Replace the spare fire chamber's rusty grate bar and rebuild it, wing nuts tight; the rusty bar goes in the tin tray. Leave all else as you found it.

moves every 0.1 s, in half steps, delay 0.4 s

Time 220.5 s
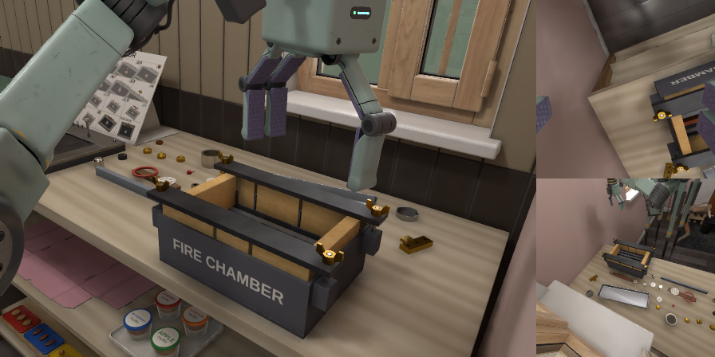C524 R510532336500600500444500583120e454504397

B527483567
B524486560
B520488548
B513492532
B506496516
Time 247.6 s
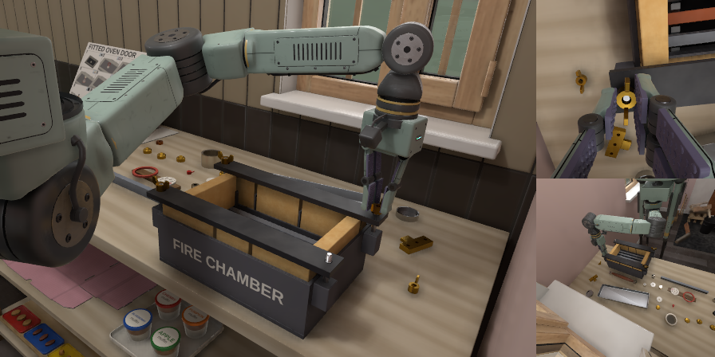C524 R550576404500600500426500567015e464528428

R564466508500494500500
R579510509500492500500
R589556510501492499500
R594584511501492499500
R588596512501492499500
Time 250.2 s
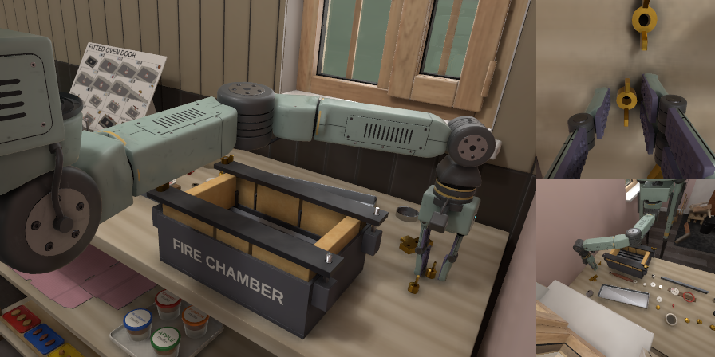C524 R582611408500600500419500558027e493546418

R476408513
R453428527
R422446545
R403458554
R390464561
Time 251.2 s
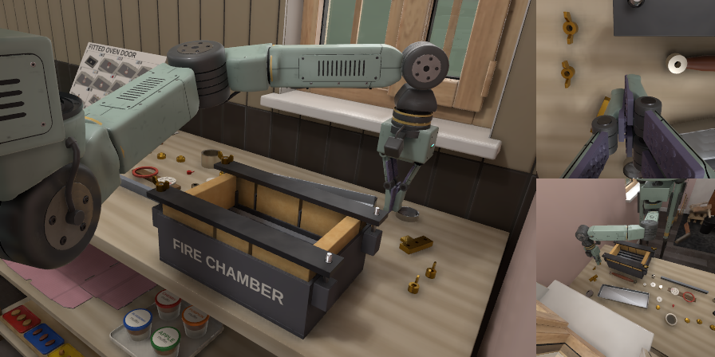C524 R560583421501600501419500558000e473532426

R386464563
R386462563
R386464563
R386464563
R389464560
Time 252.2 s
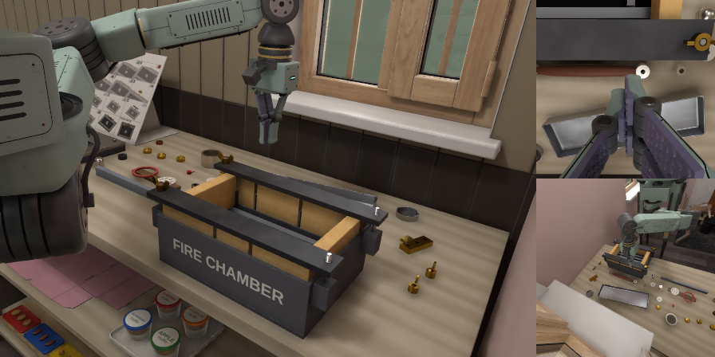C524 R501564452501600500419500558000e419527428

R493524504e493488493
hold
hold
hold
R501514499
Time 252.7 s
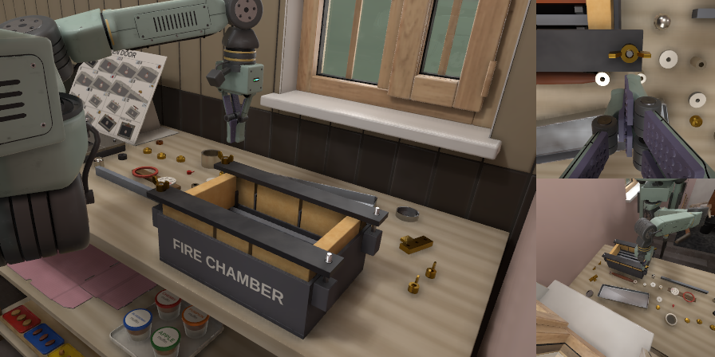C524 R487569460500600500419500558000e407527424

R501530499
R499540499
R497536500
R490522505
R480508509
R462500500
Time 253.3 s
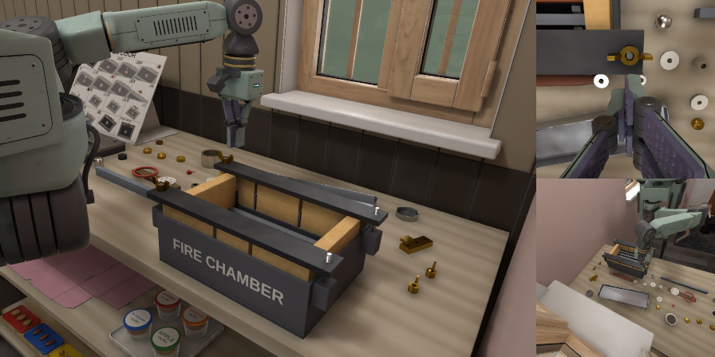C524 R487572460500600500419500558000e406528424

R447498486
R451498470
R459498459
R480500448
R497500442
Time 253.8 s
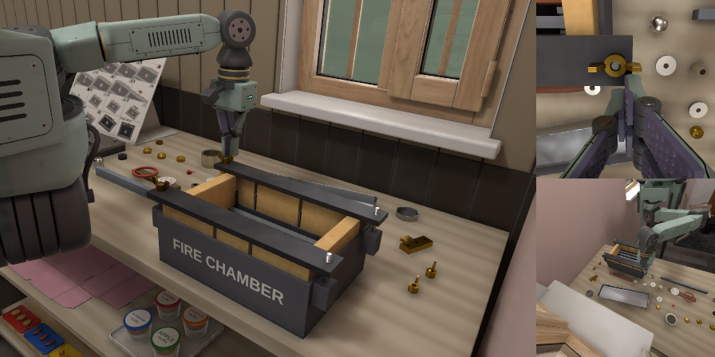C524 R483577460500600500419500558000e402530423

R522500444
R541500456
R549500489
R549498518
R541500538
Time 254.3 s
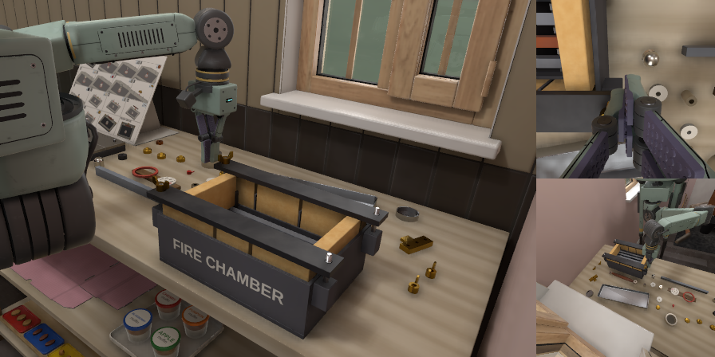C524 R475577450500600501419500558000e392530417

R534500543
R519500529
hold
hold
hold
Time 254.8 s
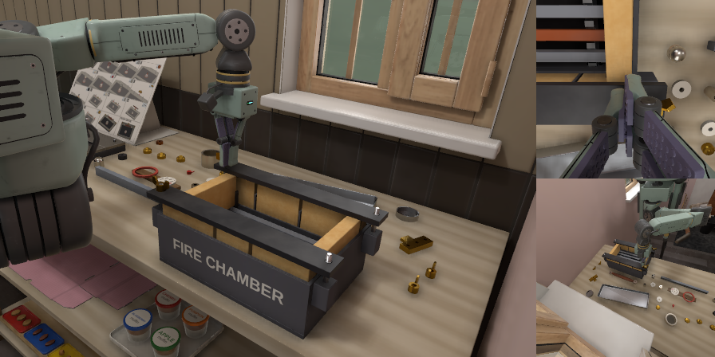C524 R486577448500600500419500558000e401529422

R508500521
R511500541
R491500547
R463500539
R443498517
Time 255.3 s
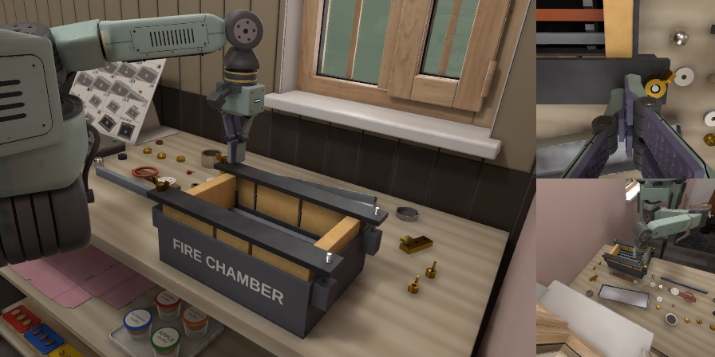C524 R488577452500600500419500558000e404529424

R438500493
R448500470
R462498459
R480498448
R497500439e480488484
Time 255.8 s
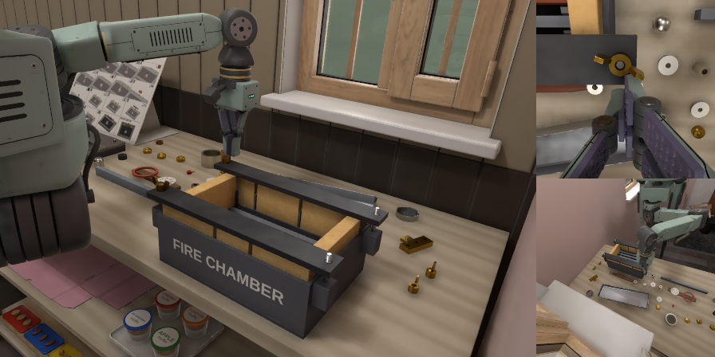C524 R484577460500600500419500558000e402531423

R521500443
R541500456
R548500490
R549500518
R542500540
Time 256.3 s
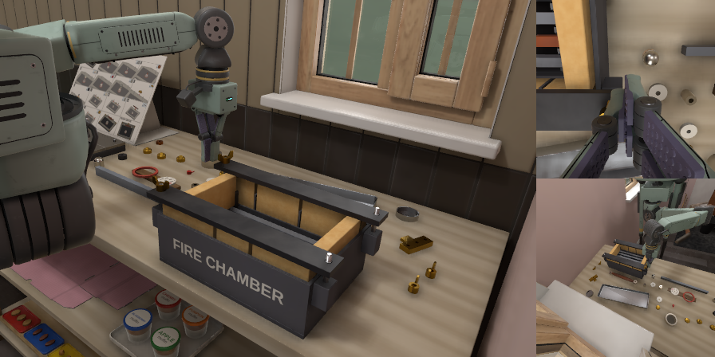C524 R475577450500600501418500558000e392530417

R537500546
R528500549
R518500550
R491498547
R462500538
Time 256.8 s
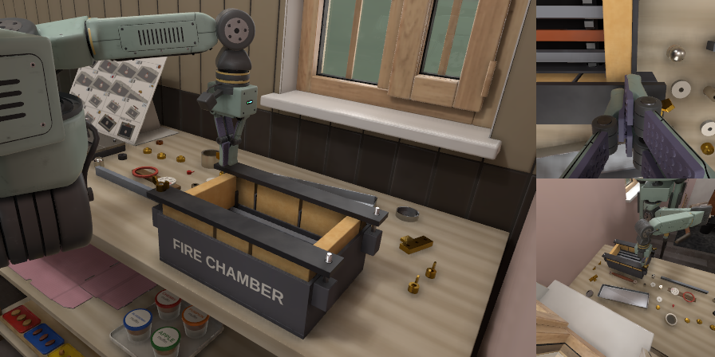C524 R486576448500600500419500558000e401528422

R441500516
R436500495
R447498472
R462498459
R480500448
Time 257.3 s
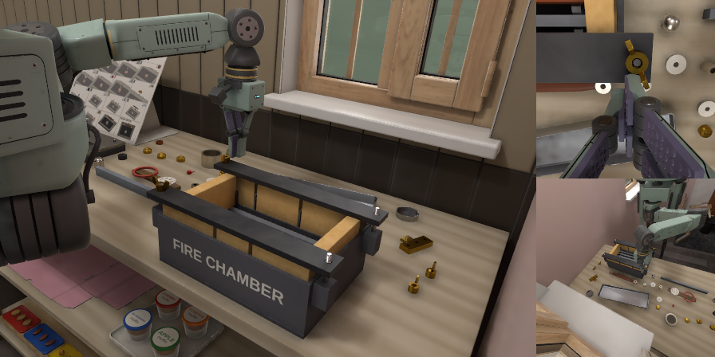C524 R487576459500600500419500558000e405529424

R497500439
R521498443
R541500456
R548500490
R549500518
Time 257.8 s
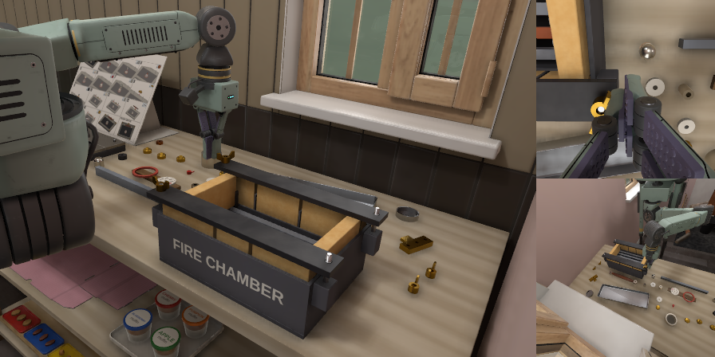C524 R475576453500600500419500558000e393530418

R542500540
R537500546
R528500552
R517500552e530496512
R491500547
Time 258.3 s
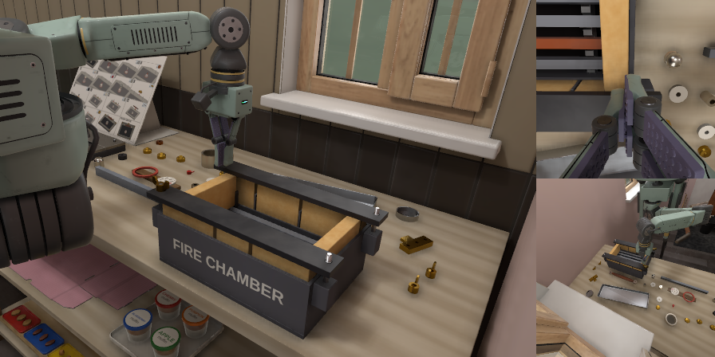C524 R484576446500600500418500558000e398528420

R463498536
R441500516
R436500492
R447500472
R463498460500500500500
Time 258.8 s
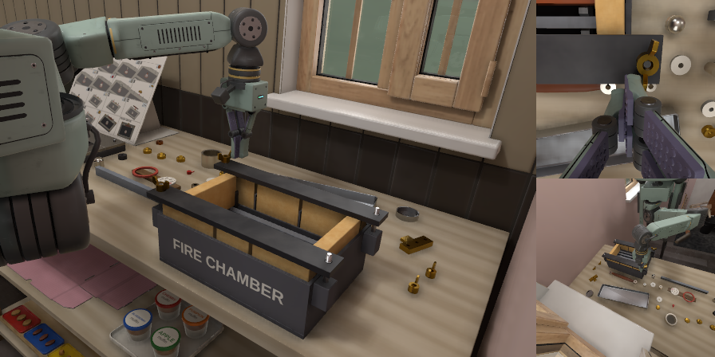C524 R489576458500600500419500558000e406528424

R479498458
R492494462
R498480479
R501466499499500501532
R514466511
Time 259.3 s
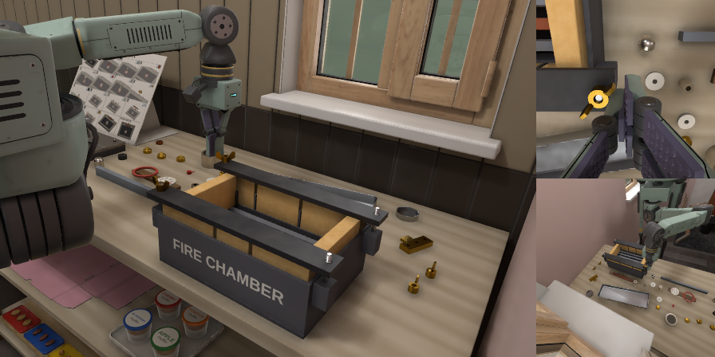C524 R476576455500600500419500558000e395529419

R530478512
R534494510
R530504506
hold
hold
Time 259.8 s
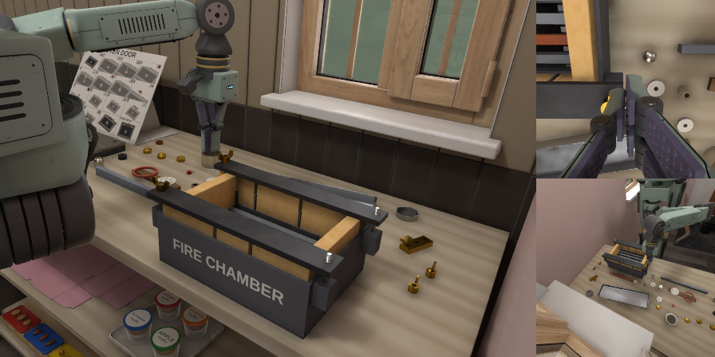C524 R476570452500600500418500558003e394526417

R500500500
hold
hold
R500502500501504499500
R500506500501510499500
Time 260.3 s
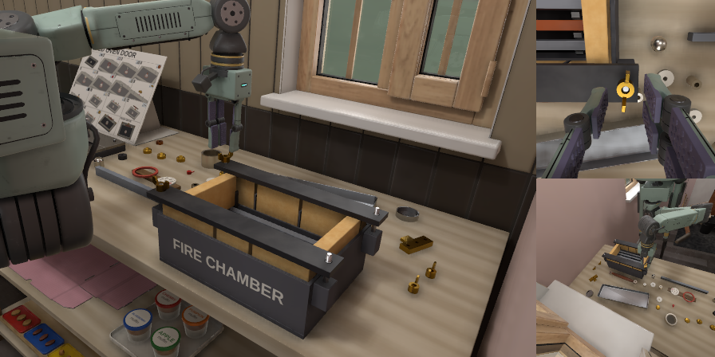C524 R482570453500600500418500558032e399526420

R500514500500518500500
R500522500500520500500
R500526500500514500500
R500524500
R500516500
hold
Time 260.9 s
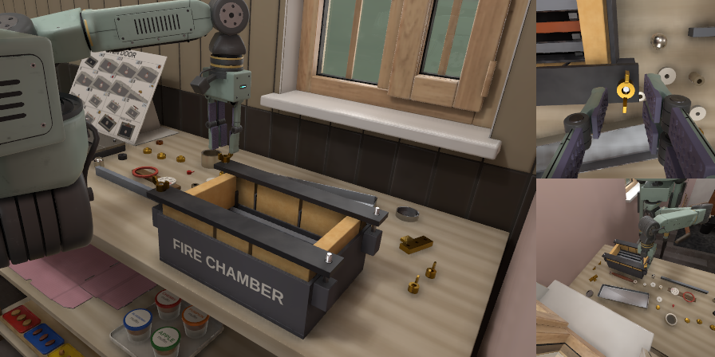C524 R482571453500600500422500563032e399527420

hold
R500498500500500500468
hold
hold
hold
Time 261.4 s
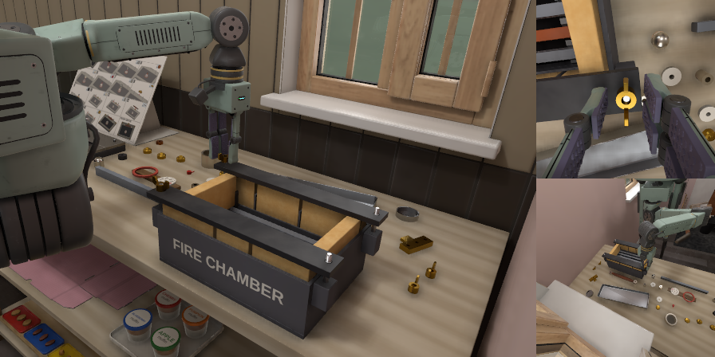C524 R482576453500600500426500568032e398530421

hold
hold
hold
hold
hold
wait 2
